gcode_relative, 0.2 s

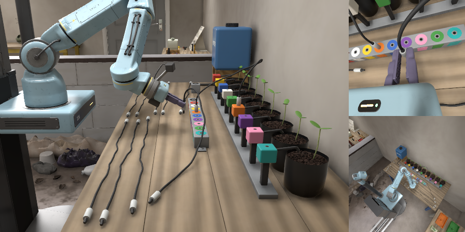R 547 -151 92, 88 -1 -47, -1 -100 0, 11. Base. Camera 529 -1087 359, 0 95 -31, 100 0 -1

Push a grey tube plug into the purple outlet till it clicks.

G91 G1 X26.0 Y0.0 Z-1.0 A0.0 B0.0 C0.0 S0.5
